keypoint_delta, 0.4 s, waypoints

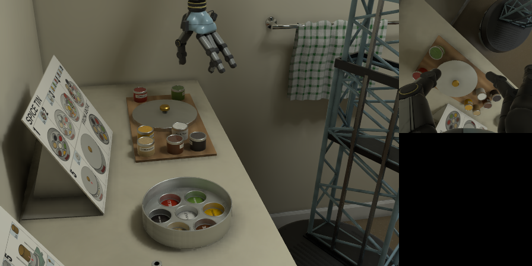R 4 532 1488, 3 100 -2, 76 -3 -65, 103, tips 0 -68 176, 30 124 157, 0 58 178, -30 124 157. Camera 711, 1 47 88, 100 -2 0

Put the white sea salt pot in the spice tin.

R484518447518500473486500525t500514500i500500500m500485500r500500500
